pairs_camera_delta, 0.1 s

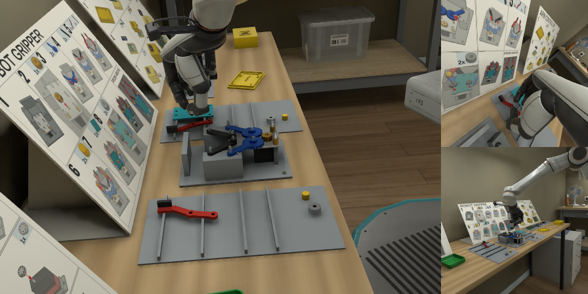R -59 -70 935, 10 87 48, -47 -39 79, 4, tips 24 49 155, 25 85 156, 9 62 105, -14 57 94, -30 56 84. Camera 1255, -9 -86 -50

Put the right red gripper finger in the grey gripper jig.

position x=-8 y=+8 z=+22 rotation rx=+0.9 ry=-0.3 rz=+0.3 grip=+1 thumb thumb_x=+0 thumb_y=+0 thumb_z=+0 index index_x=-1 index_y=-1 index_z=+1 middle middle_x=+0 middle_y=+0 middle_z=+0 ring ring_x=+0 ring_y=+0 ring_z=+0 little little_x=+0 little_y=+0 little_z=+0
